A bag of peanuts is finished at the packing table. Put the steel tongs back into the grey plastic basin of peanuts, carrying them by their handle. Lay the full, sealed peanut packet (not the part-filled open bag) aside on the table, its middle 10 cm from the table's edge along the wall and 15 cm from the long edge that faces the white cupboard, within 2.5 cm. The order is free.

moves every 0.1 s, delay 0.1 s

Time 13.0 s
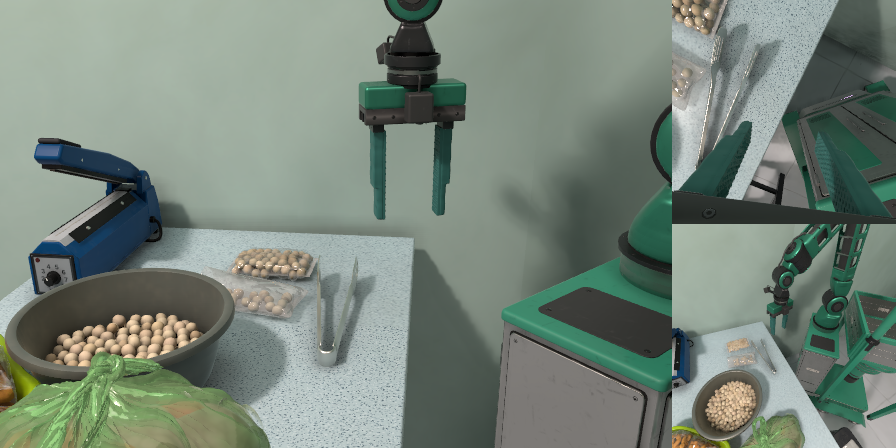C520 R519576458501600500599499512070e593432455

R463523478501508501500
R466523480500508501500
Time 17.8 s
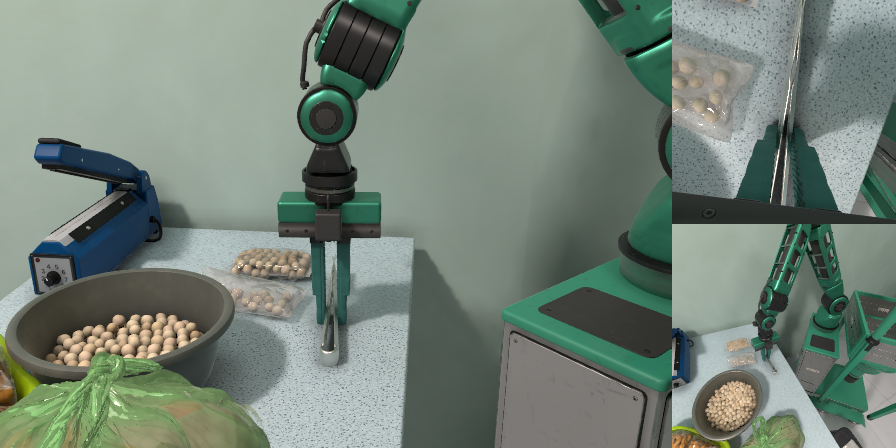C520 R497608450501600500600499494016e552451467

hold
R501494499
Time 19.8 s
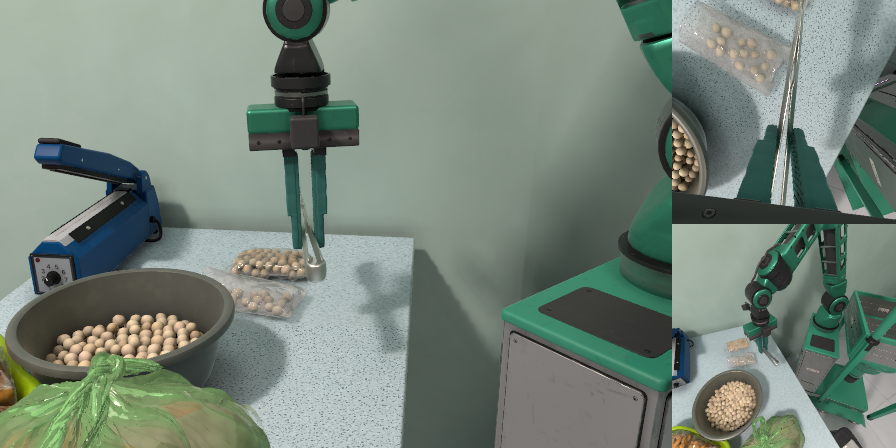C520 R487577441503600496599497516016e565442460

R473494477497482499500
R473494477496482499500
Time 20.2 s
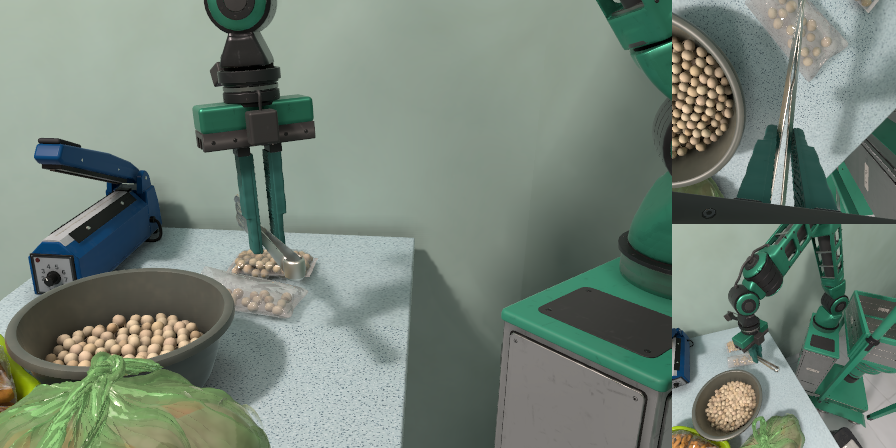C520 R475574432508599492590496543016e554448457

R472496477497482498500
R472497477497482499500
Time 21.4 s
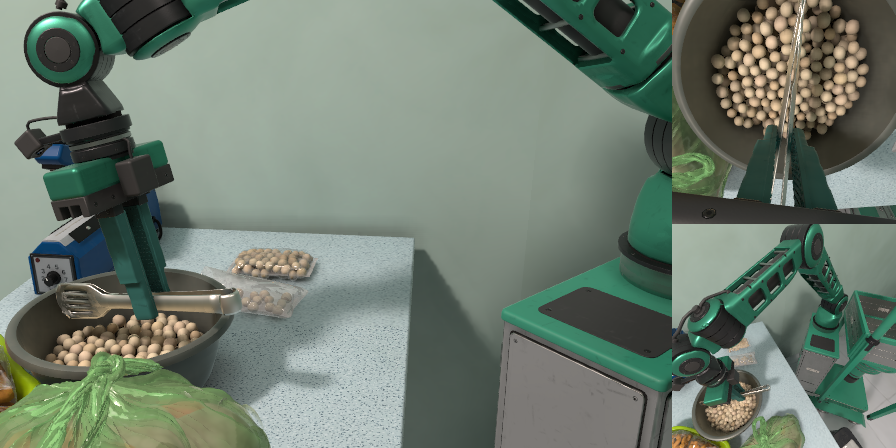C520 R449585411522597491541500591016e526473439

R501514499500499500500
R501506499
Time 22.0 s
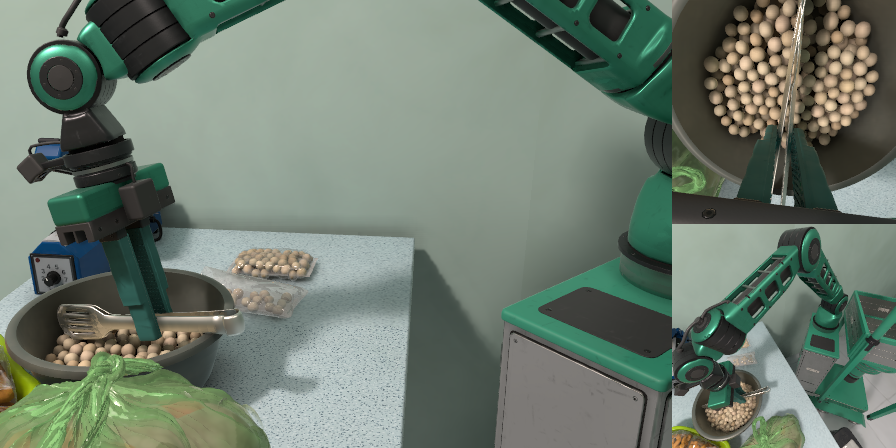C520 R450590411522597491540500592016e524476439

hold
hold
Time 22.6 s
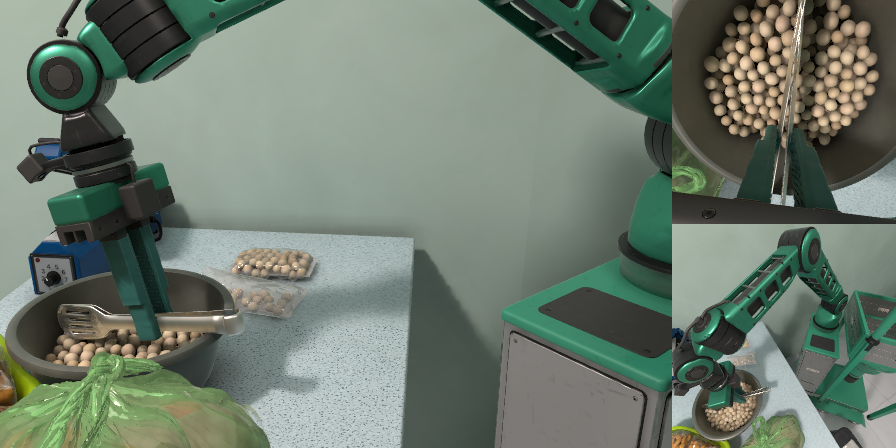C520 R450590411523597491540500592016e524476439

R500499499500500500540
R501500500500500500540
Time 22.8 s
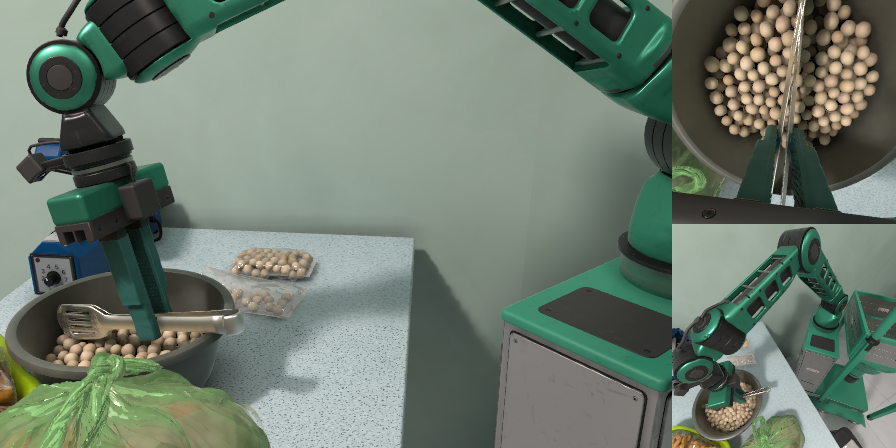C520 R450590411523597490540500592036e524476439

R501500500500500500534
R501499499
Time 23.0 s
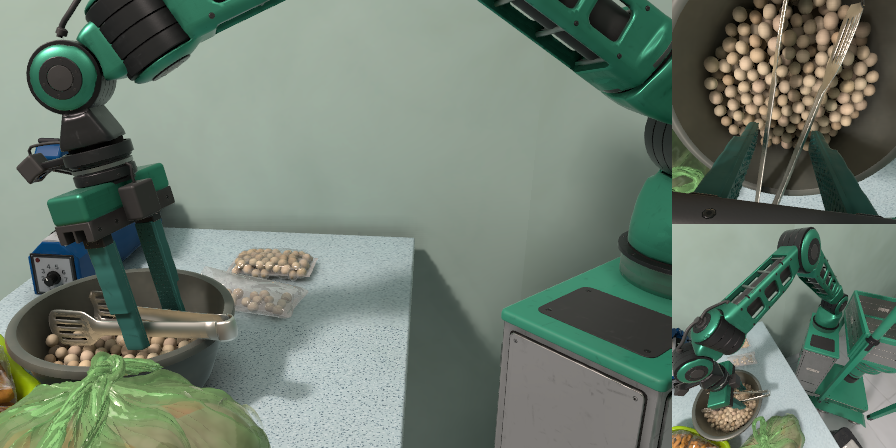C520 R450590411523597490540500592056e524476439

hold
hold
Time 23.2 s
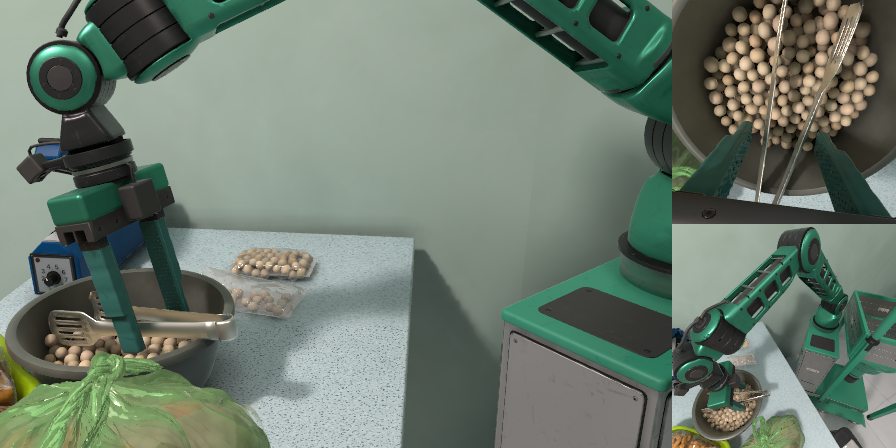C520 R450590411523597490540500592070e524476439

hold
hold
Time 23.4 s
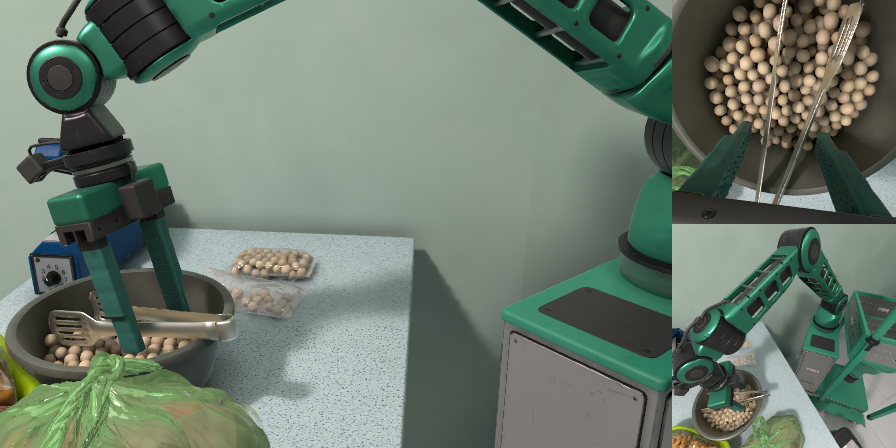C520 R450590411523597490540500592070e524476439

hold
hold
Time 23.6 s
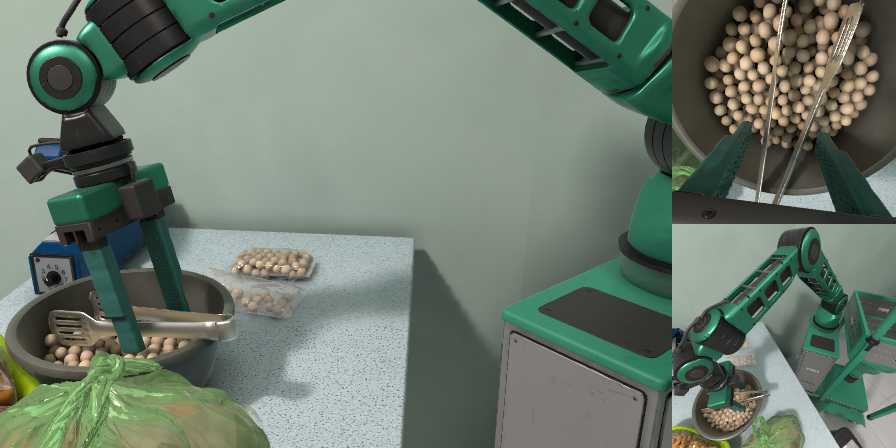C520 R450590411523597490540500592070e524476439

hold
R500487499500500501540
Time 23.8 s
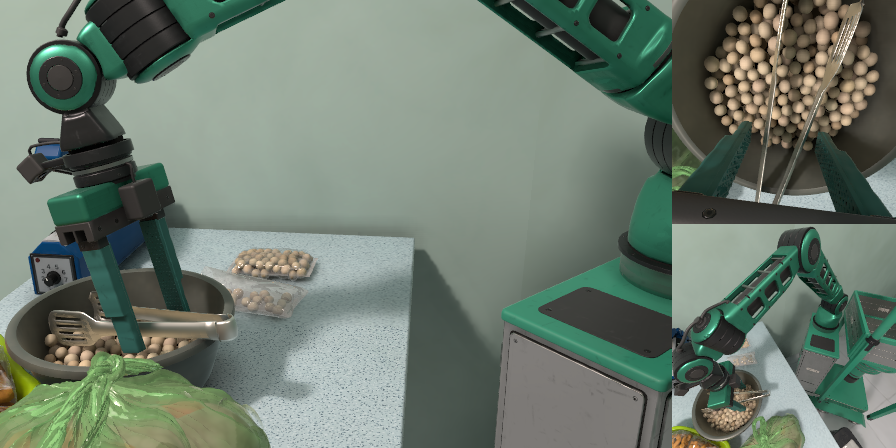C520 R450590411523597490540500592070e524476439

R501473500
R502461503501499502500
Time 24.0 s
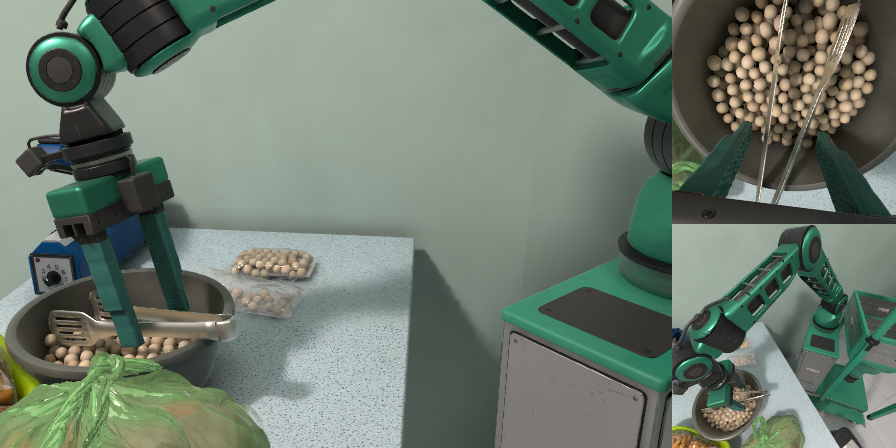C520 R450584411522597490540500592070e526473439

R503461509501497502500
R508471524501496503500
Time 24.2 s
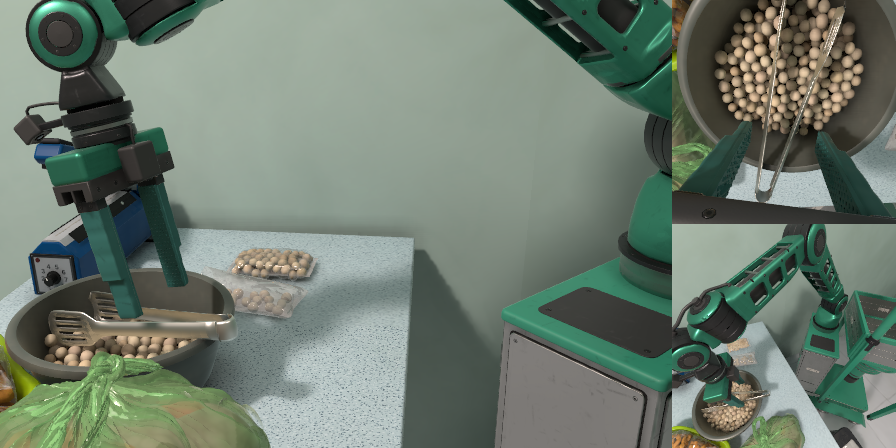C520 R450576413520598491538500593096e530469439

R513488541501497503500
R516498547501497503500
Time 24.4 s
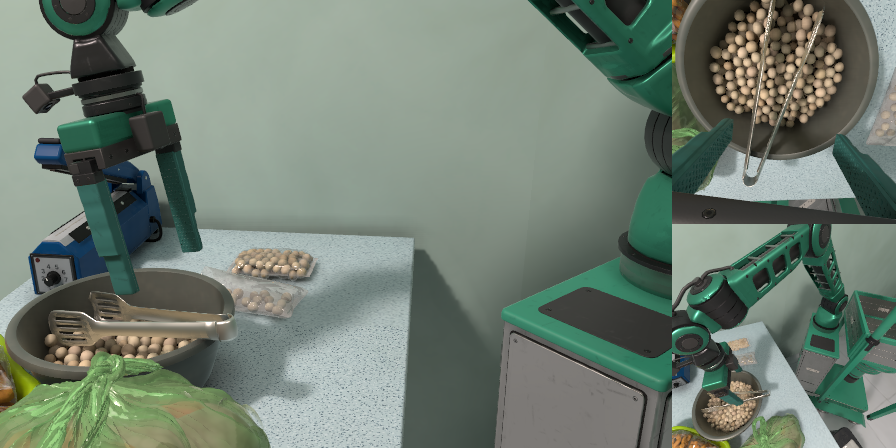C520 R453573422518598493536501593110e535463443

R517502548501496503500
R517503549502496503500
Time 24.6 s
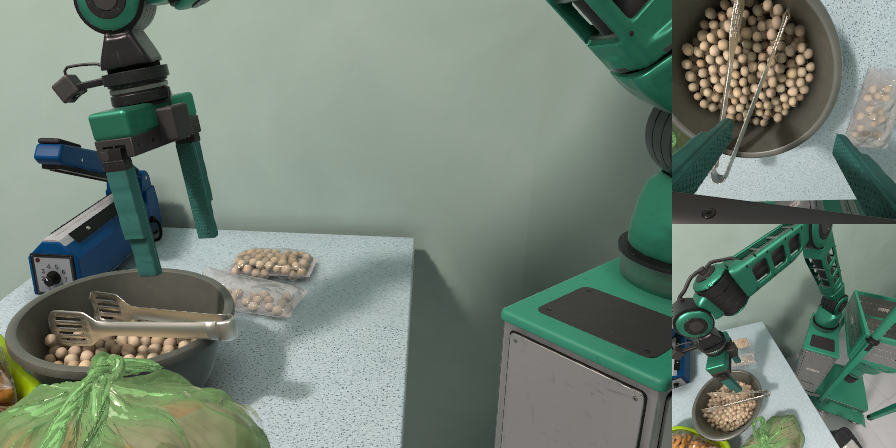C520 R456573432516599494533501594110e539459447

R517504549502497503500
R517504549501497504500
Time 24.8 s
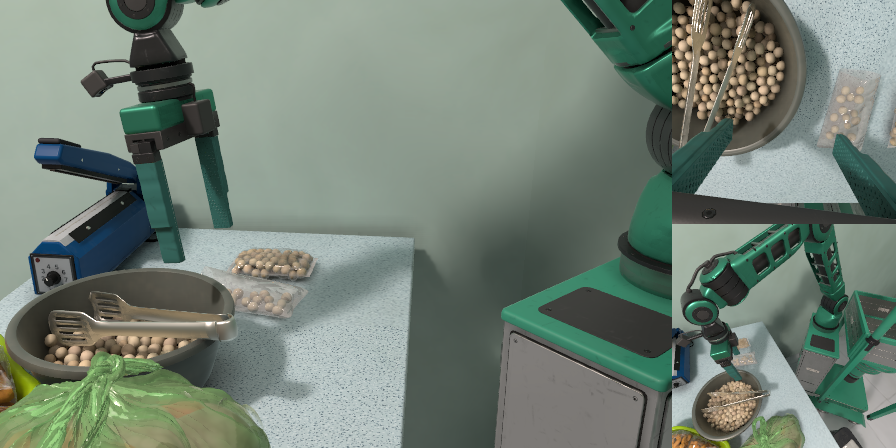C520 R459575443513599495530500595110e543456450

R517504549501496504500
R516505548502496503500
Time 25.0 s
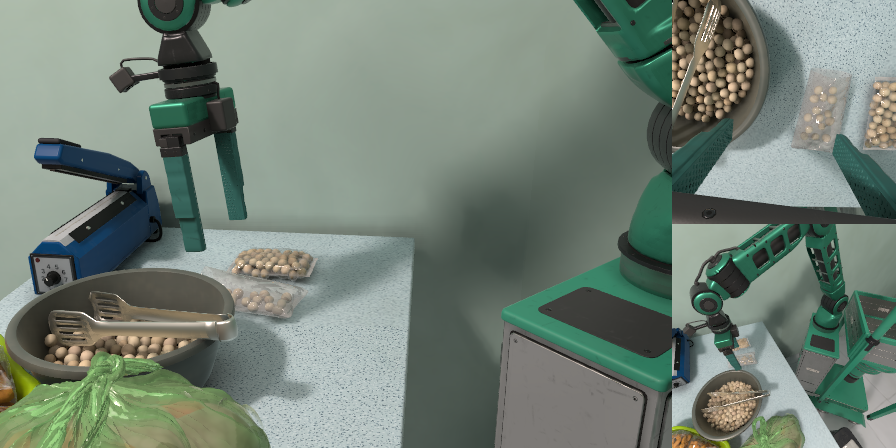C520 R463576454510599496528501596110e546453453

R517506548502497503500
R516509545501497503500
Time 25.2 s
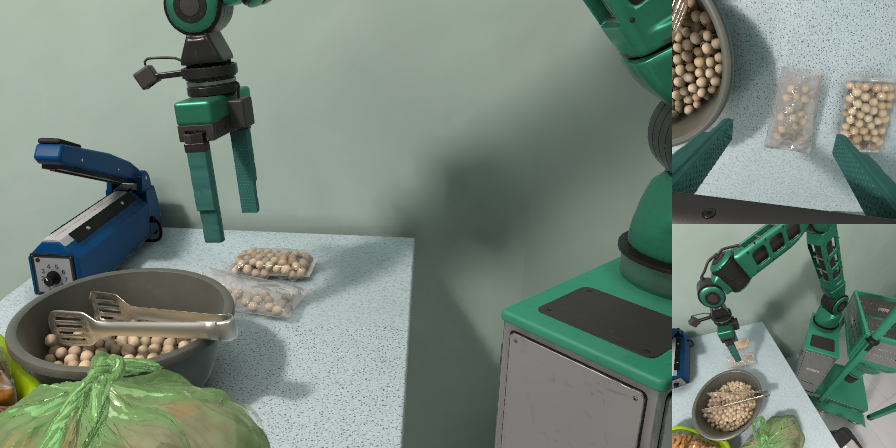C520 R466577464508600497525501597110e549451456

R515514545501497503500
R513518539501497503500
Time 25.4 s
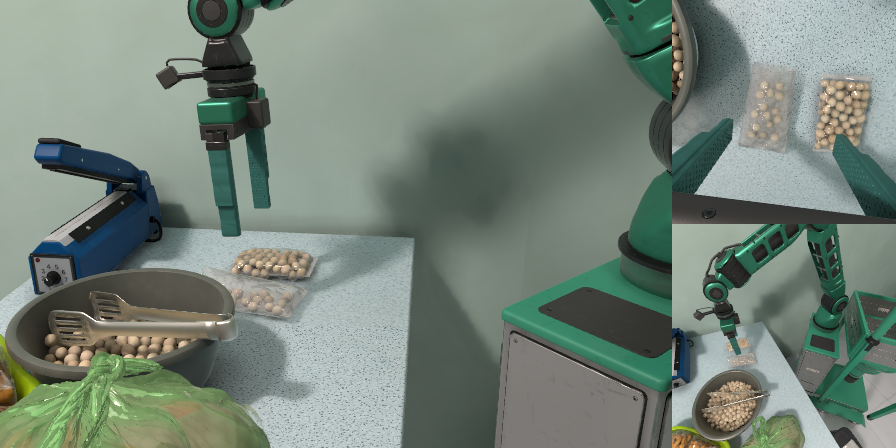C520 R468579472506600497523501597110e550451458

R512520535502497503500
R510522529502497503500
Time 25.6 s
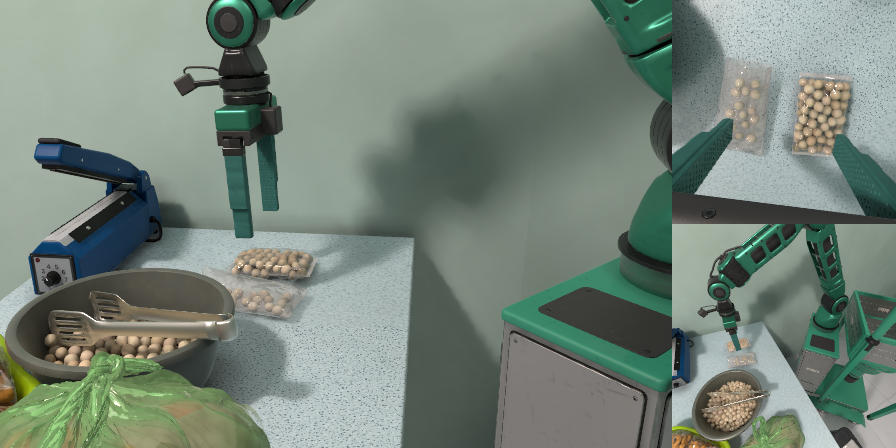C520 R471585482504600499520501598110e551451462

R508522523501498503500
R507520518501498502500
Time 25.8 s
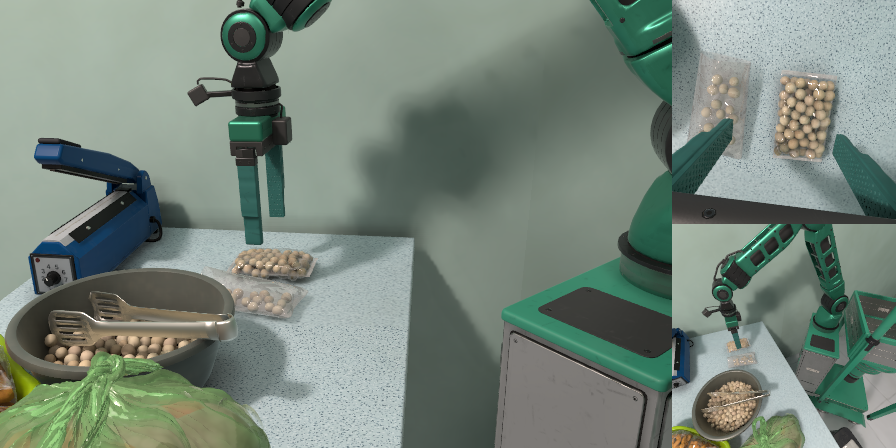C520 R473590488502600499519501598110e550452464

R506517514501498502500
R503509507
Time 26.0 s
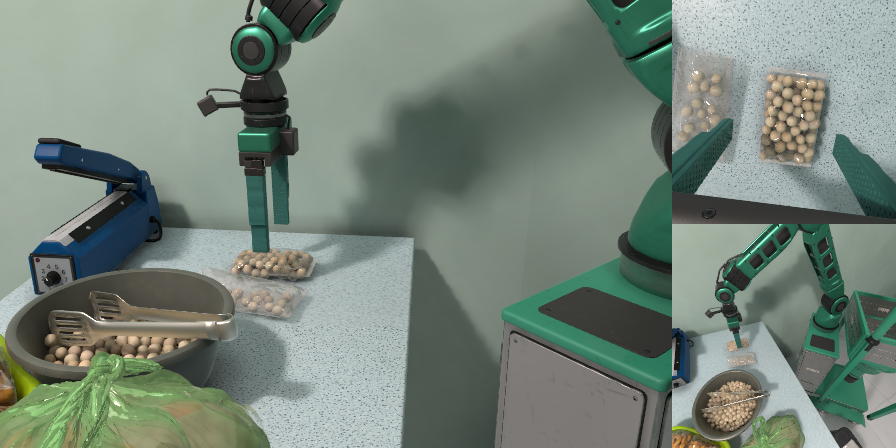C520 R474594491500600500517500599110e549453465

R501502502
hold
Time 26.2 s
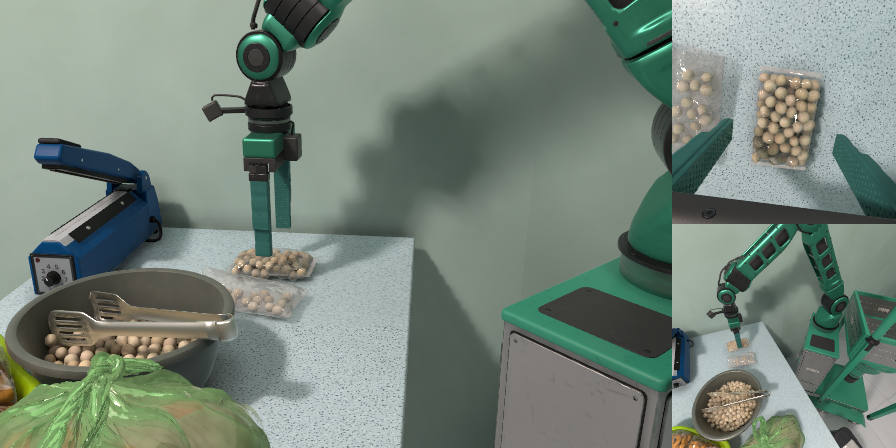C520 R474595492500600500517500599110e549453466

hold
R500509499500499500500
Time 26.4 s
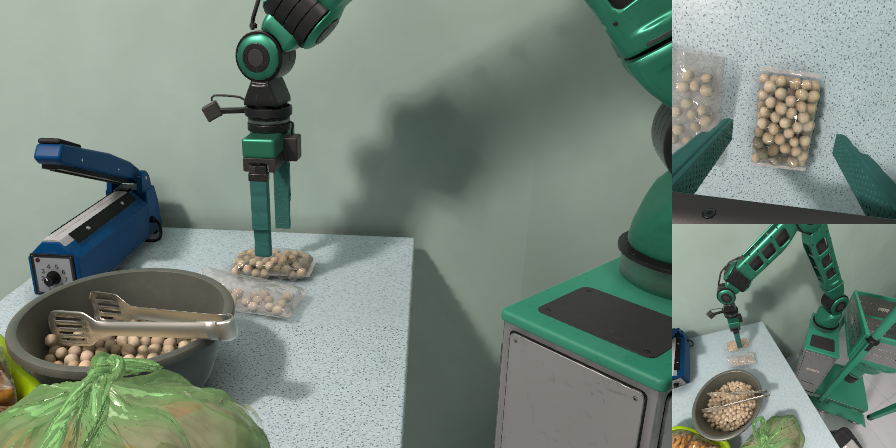C520 R474595492500600500517500599110e549453466

R499519500500498500500
R499523500
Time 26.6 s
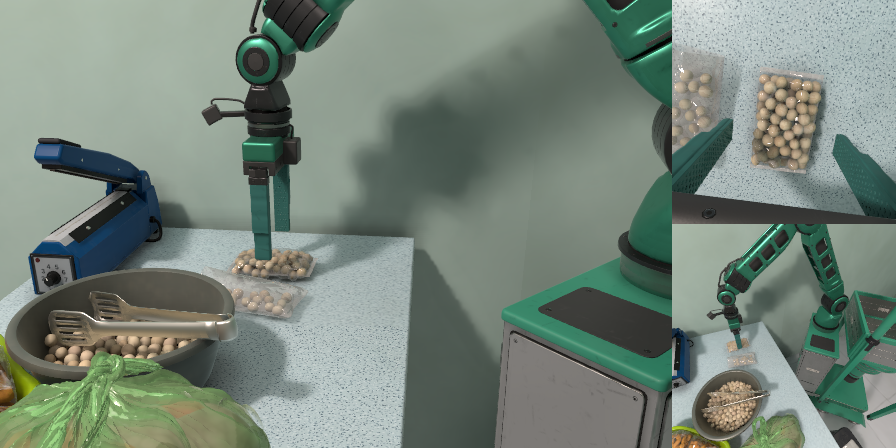C520 R474599492500600500515500599110e546455466

R499520499500499500500
R500517499
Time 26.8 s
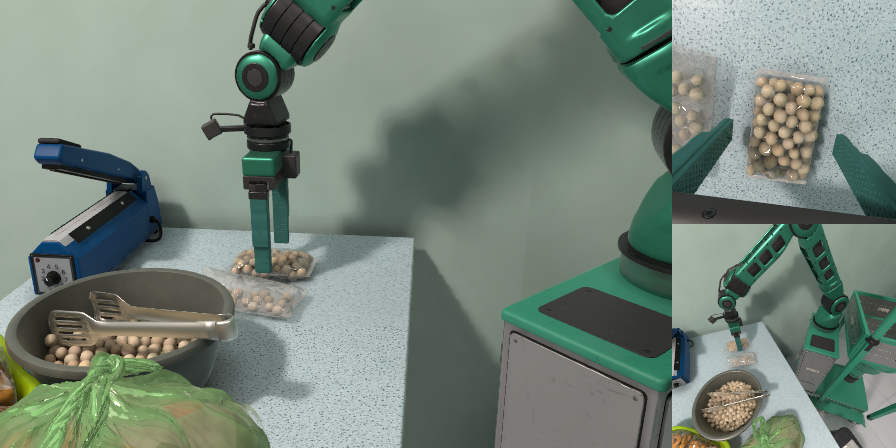C520 R474604492500600500515500599110e544458467

R500513499
R501506499
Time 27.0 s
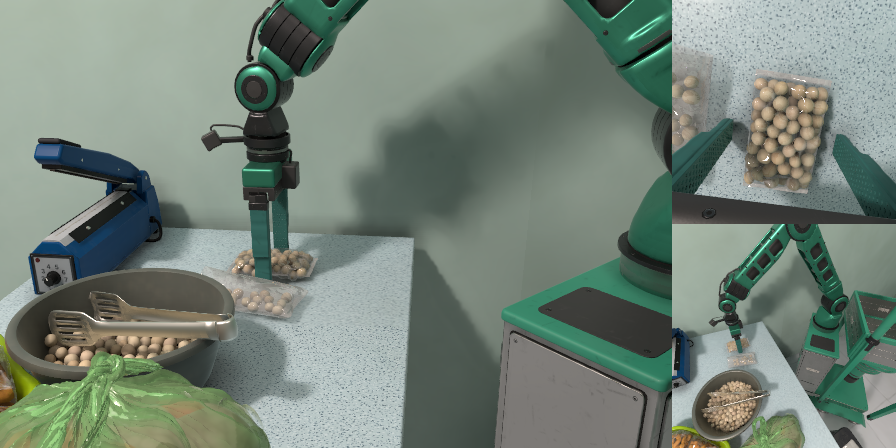C520 R474606492500600500515500599110e543459467

hold
hold
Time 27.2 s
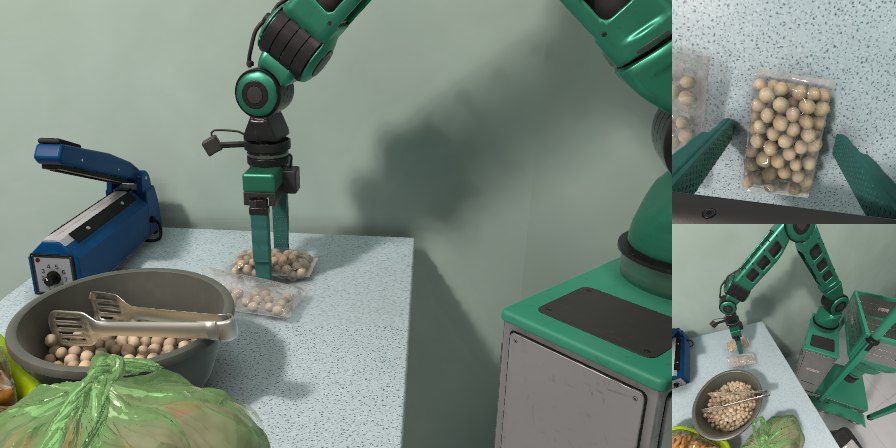C520 R474608492500600500515500599110e542460468

hold
hold
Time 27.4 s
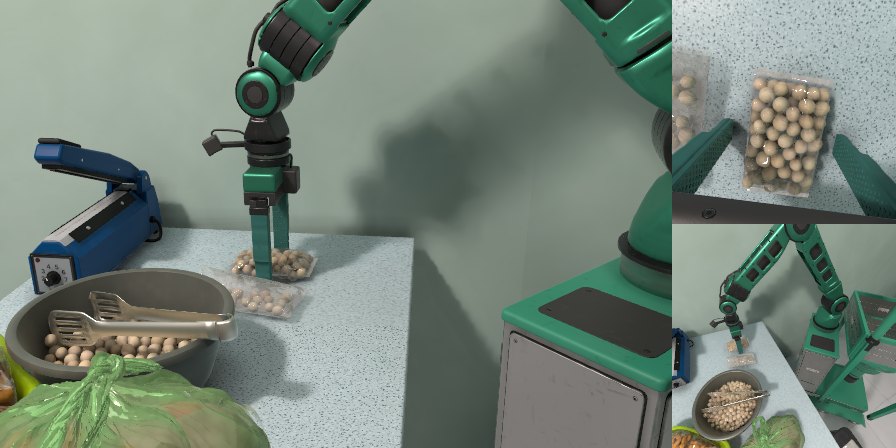C520 R474608492500600500515500599110e542460468

hold
hold
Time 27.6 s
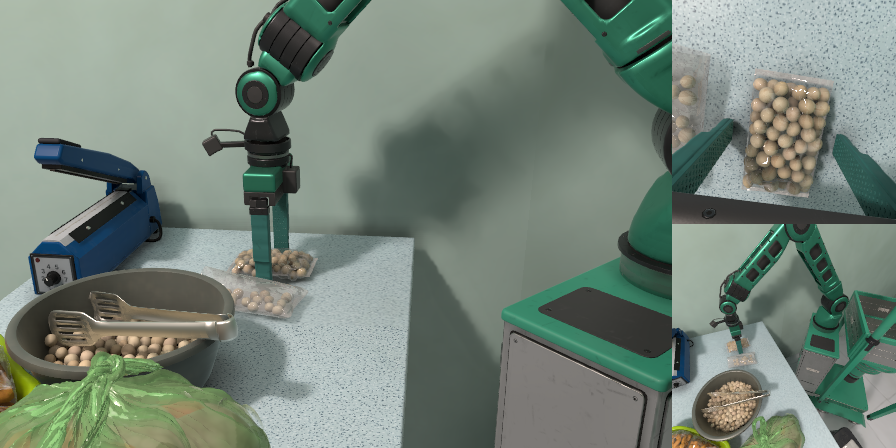C520 R474608492500600500515500599110e542460468

R500499499501500500460
R501499499501500500460
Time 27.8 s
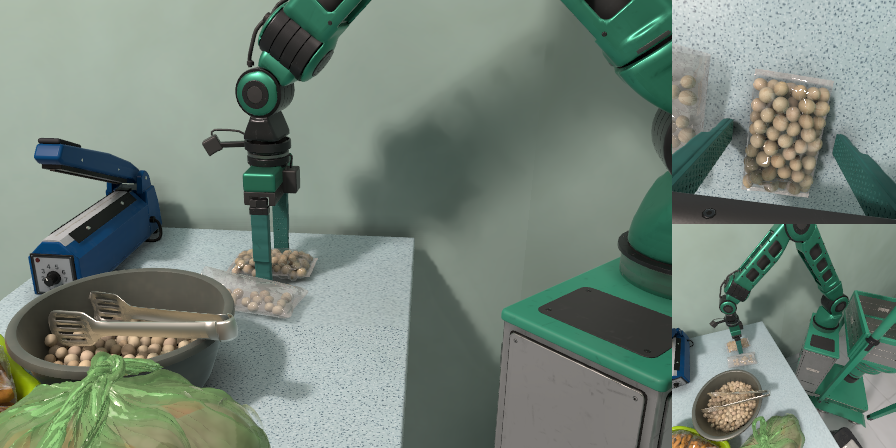C520 R474607492500600500515500599110e542460467

R501499499500500500460
R501499500500500500460
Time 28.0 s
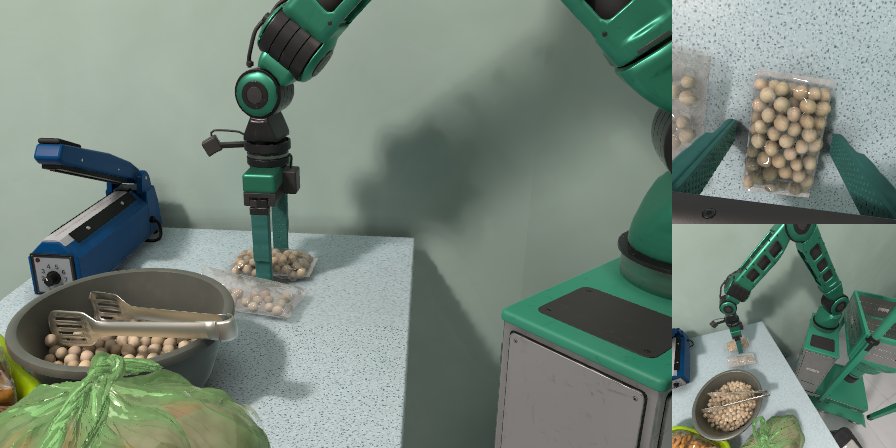C520 R474608492500600500515500599087e542460467

R500499500500500500477
hold
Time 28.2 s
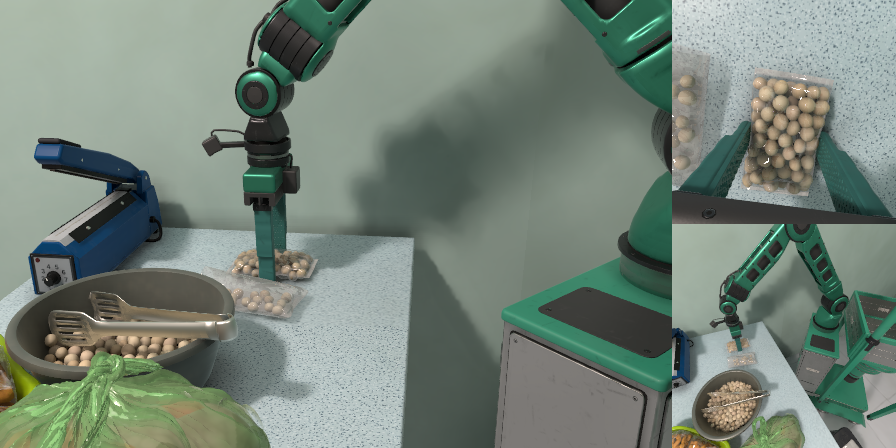C520 R474608492500600500514500599071e542460467

hold
hold
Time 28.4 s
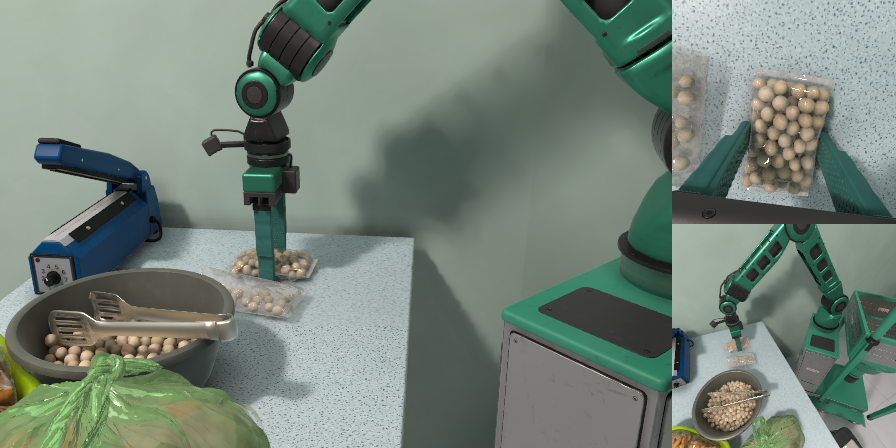C520 R474608492500600500515500599051e542460468

hold
hold
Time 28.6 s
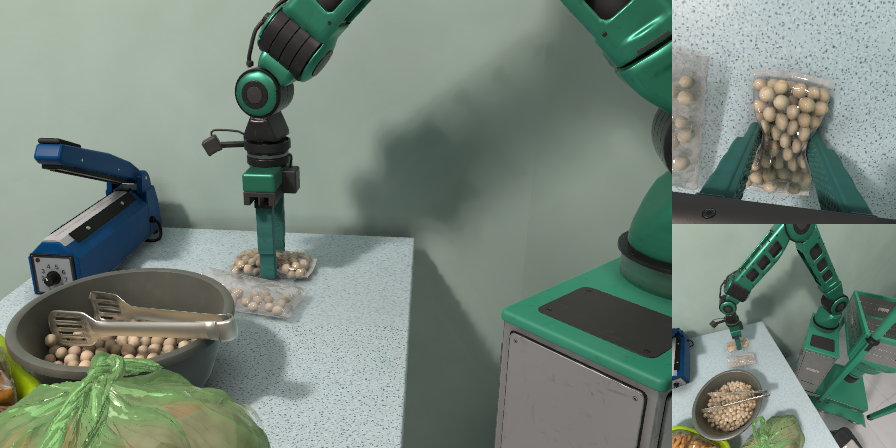C520 R474608492500600500515500599051e542460468

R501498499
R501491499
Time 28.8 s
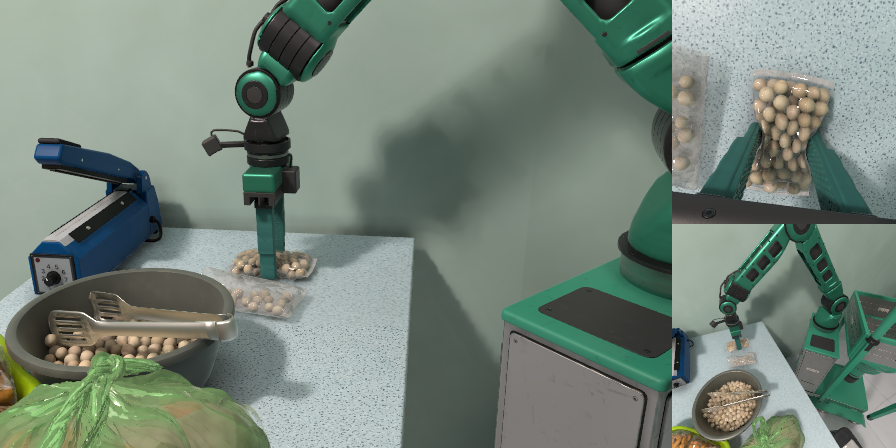C520 R474608492500600500515500599050e542460468

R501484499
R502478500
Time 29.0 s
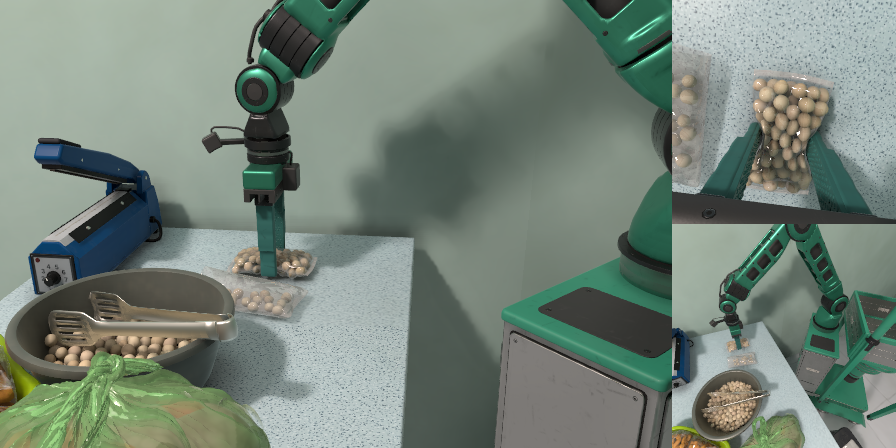C520 R474604492500600500515500599050e543458467

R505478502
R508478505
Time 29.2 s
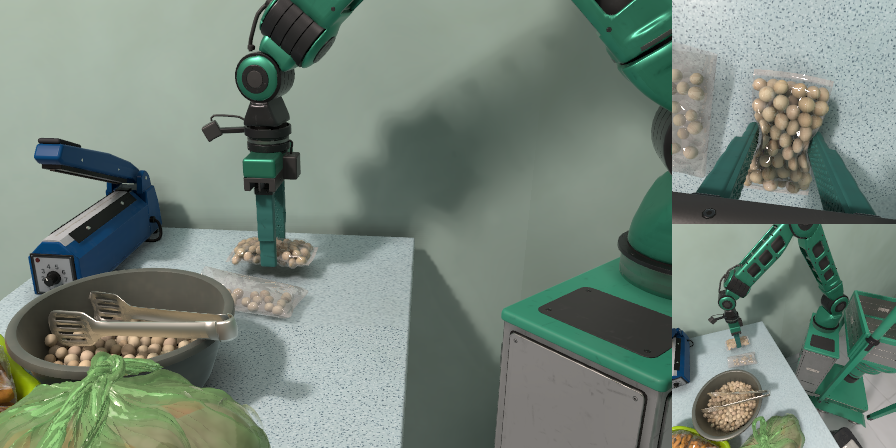C520 R475599493500600500515500599056e546455466

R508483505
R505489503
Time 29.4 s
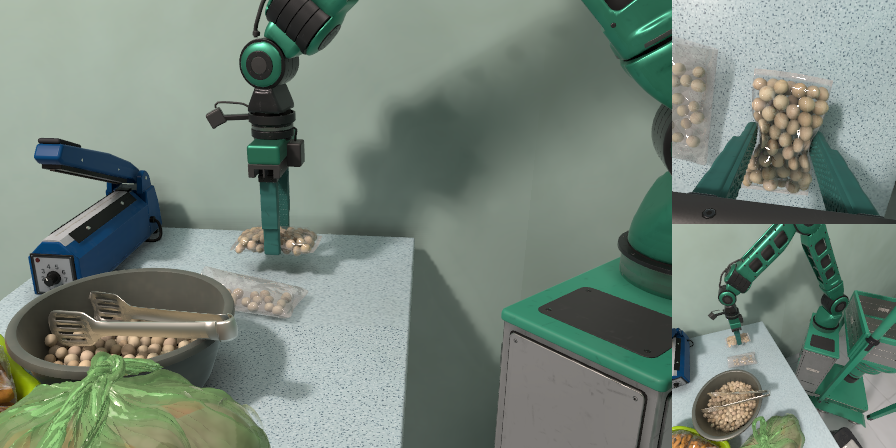C520 R476596494500600500515500599058e549453466

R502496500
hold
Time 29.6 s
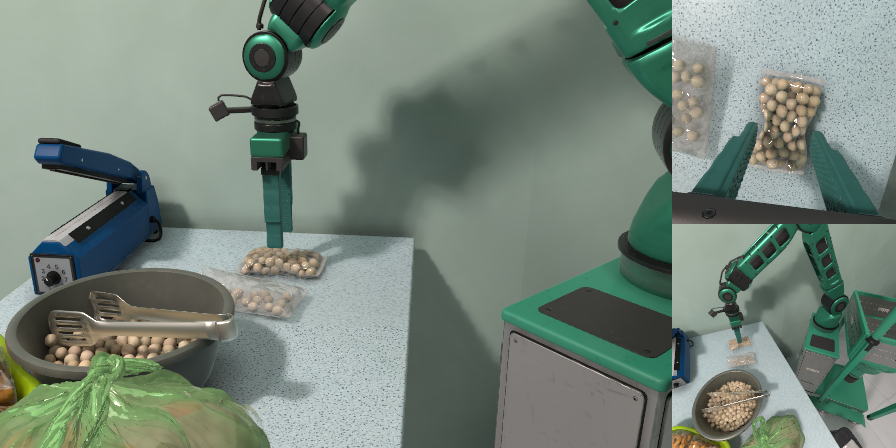C520 R477595494500600500515500599058e550453466

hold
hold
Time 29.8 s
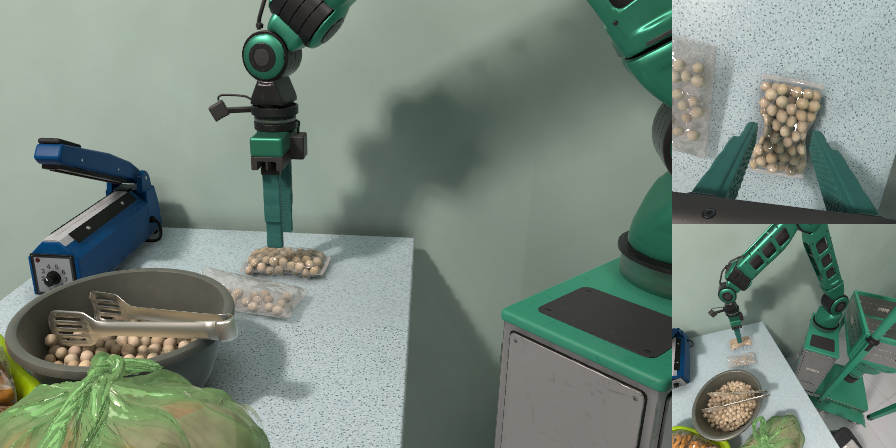C520 R477595494500600500515500599058e550453466

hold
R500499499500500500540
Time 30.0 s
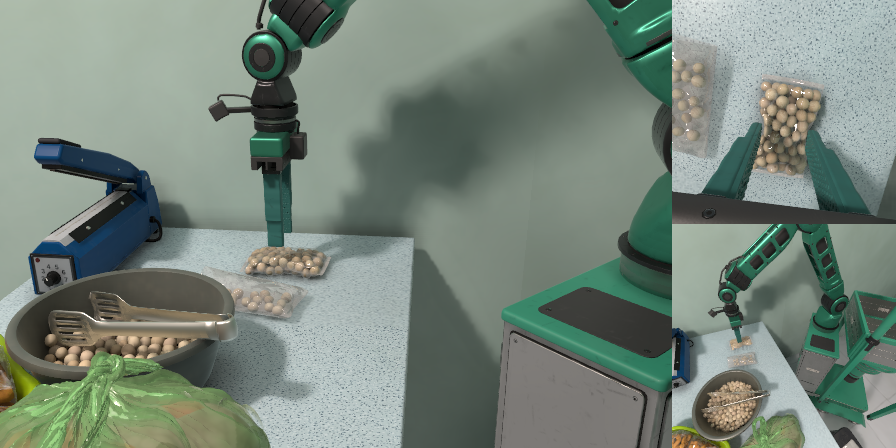C520 R477595494500600500515500599049e550453466

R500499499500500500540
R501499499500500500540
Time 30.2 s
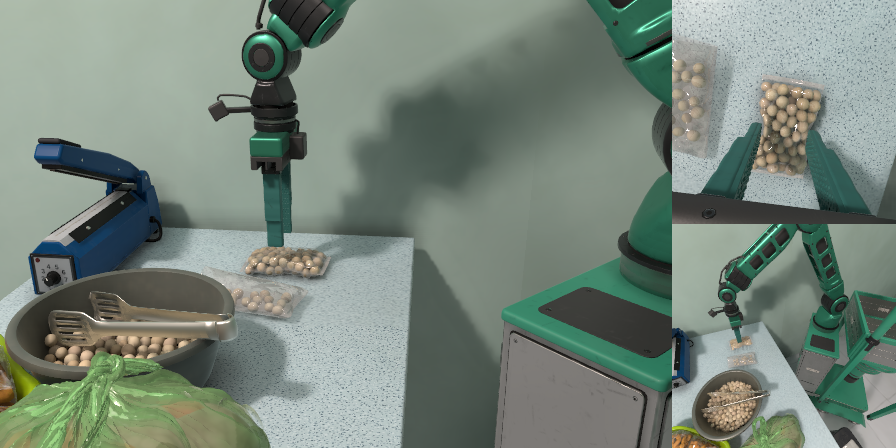C520 R477595494501600500515500599049e549453466

R501499499500500501540
R501499499500500501540
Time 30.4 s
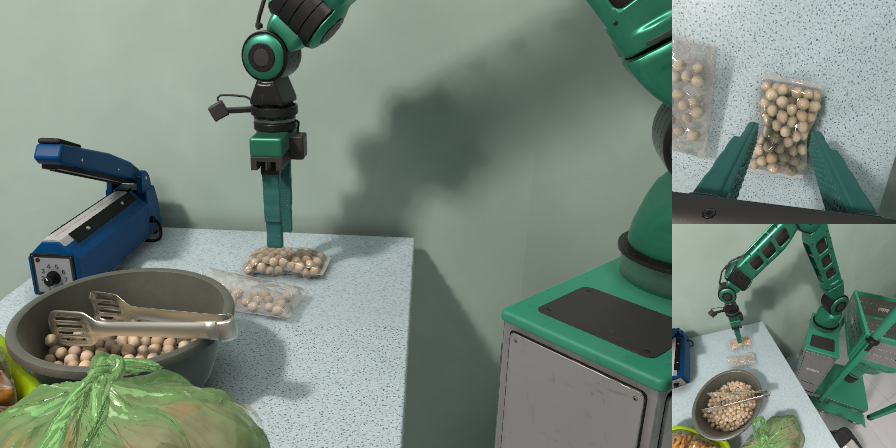C520 R477595494500600500515500599072e549453466

R500499499500500500522
hold
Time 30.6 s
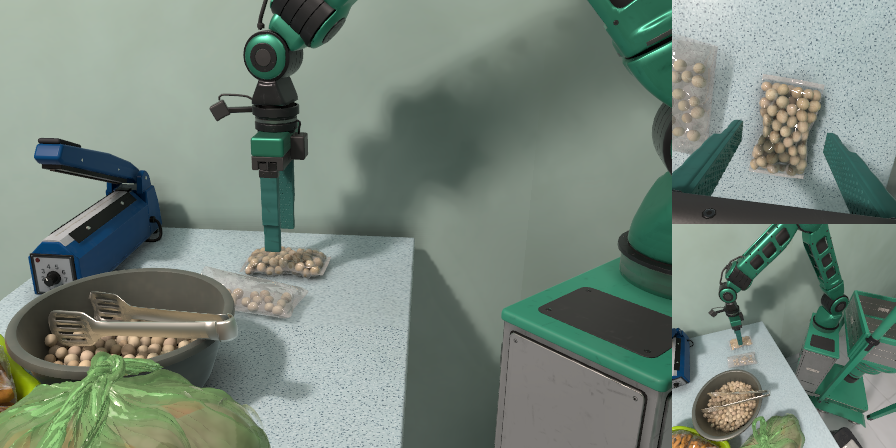C520 R477595494500600500515500599096e550453467

hold
R501499499
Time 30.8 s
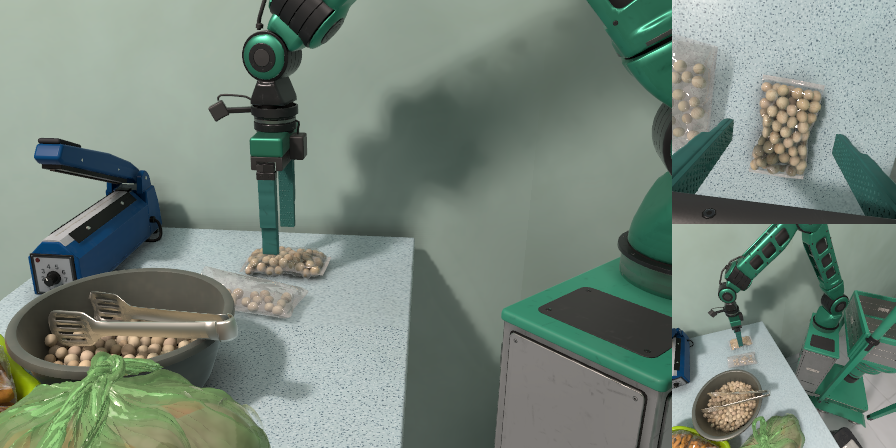C520 R477595494500600500515500599109e550453466

R503506499500501500500
R506516499500502500500
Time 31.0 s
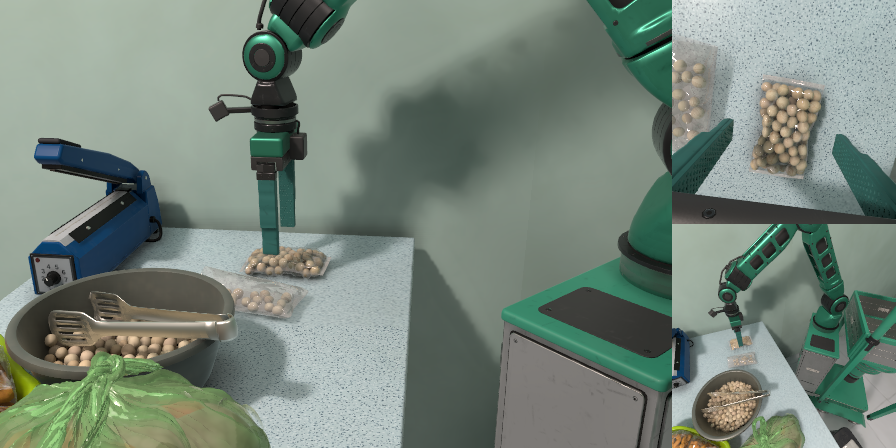C520 R477596494500600500515500599109e549453467

R507521499500502500500
R506521499
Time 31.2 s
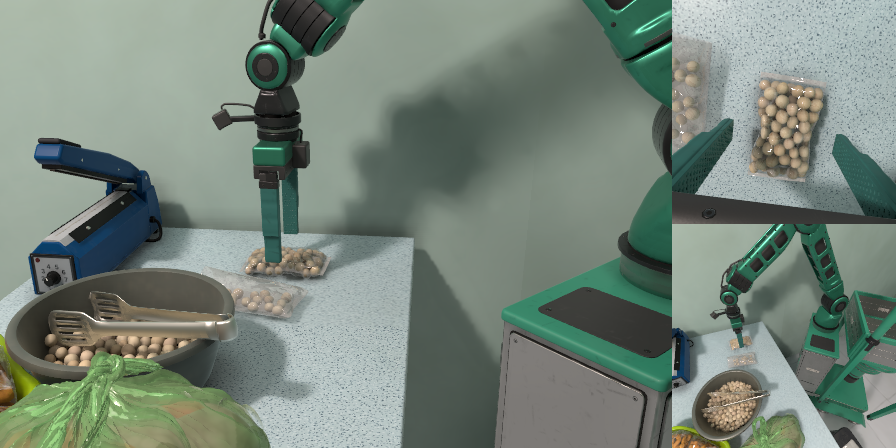C520 R478601494500600500517500599109e547455468

R503517500
R502514499
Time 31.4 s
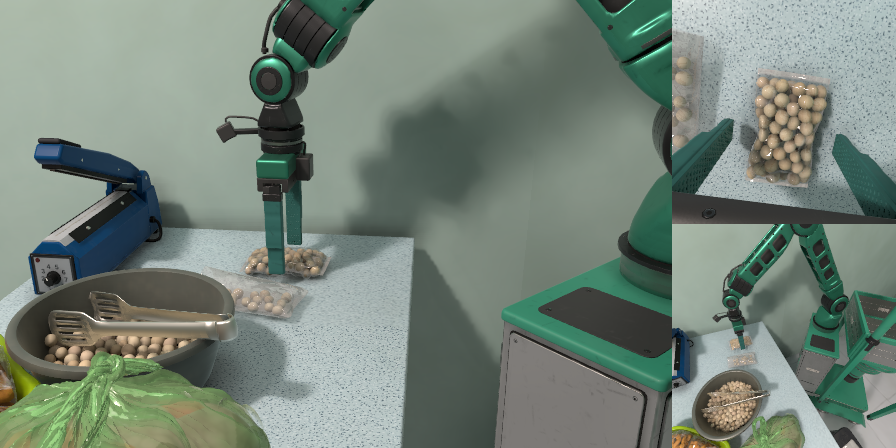C520 R479605494500600500517500599109e546457468

R501508499
R501503499
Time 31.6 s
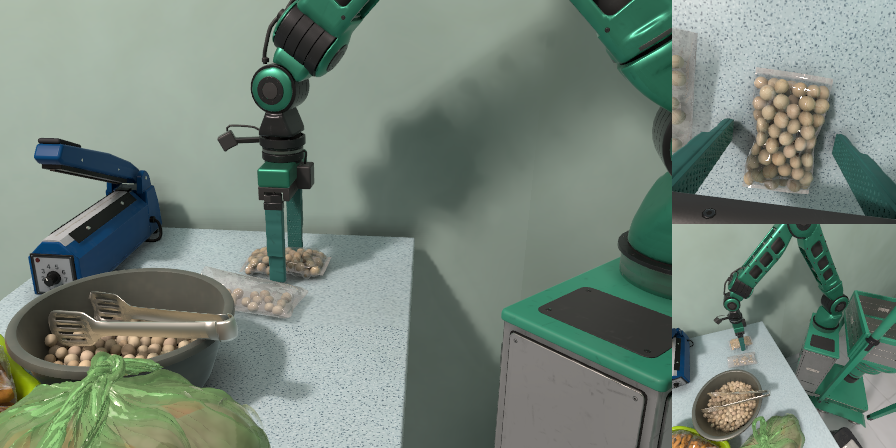C520 R479607494500600500517500599109e544458469

hold
hold
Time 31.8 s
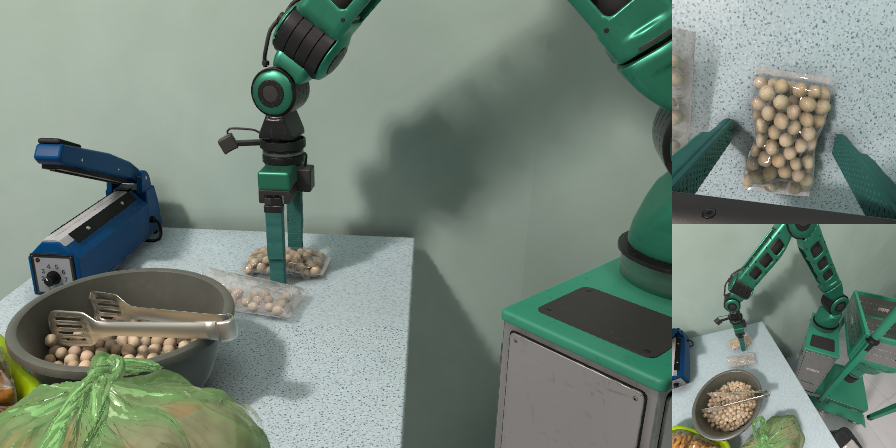C520 R479608494500600500517500599109e544458469

R500499499500500500460
R500499499500500500460
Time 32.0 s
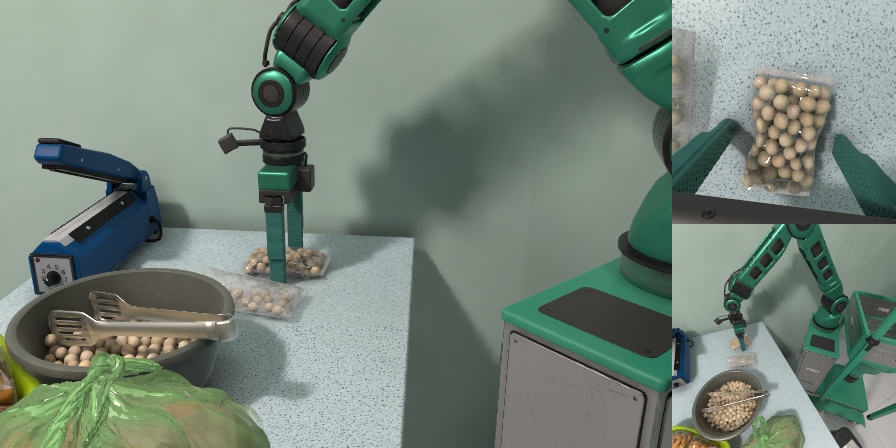C520 R479608494500600500517500599109e544458469

R501499499500500500460
hold
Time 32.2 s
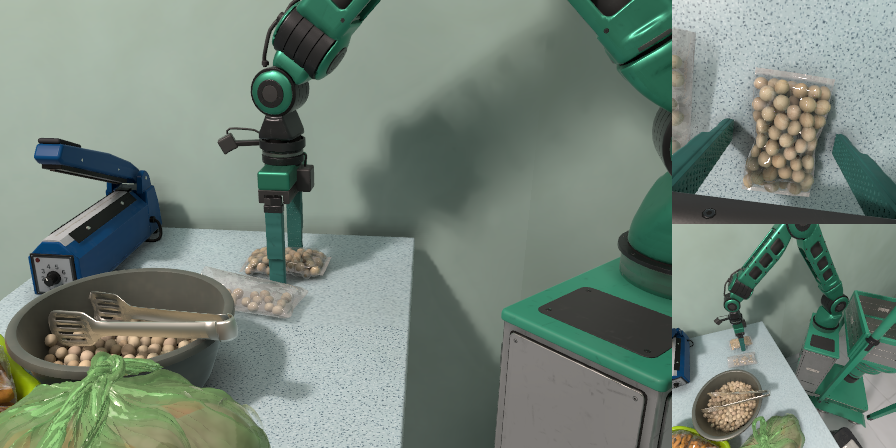C520 R479608494500600500517500599109e544458469

R501499499501500500460
R500499499501500500469
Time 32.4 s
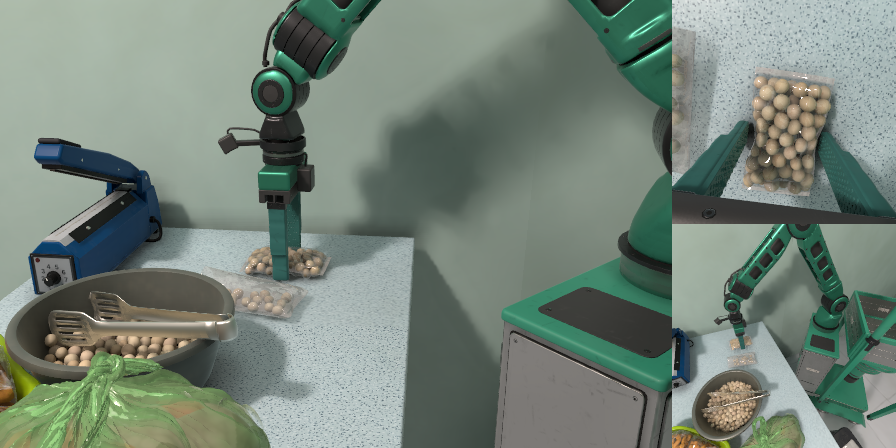C520 R479608494500600500517500599070e544458469

hold
hold
